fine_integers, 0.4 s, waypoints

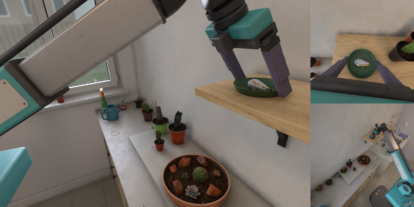R 853 -177 480, 55 1 -84, 3 -100 0, 110. Camera 525 -492 606, 22 90 -37, 96 -27 -8
85293,-17735,47950,-30063,-399,-8947,11020

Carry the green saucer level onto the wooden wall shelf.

85308,-17740,47950,-30090,-406,-8892,12800
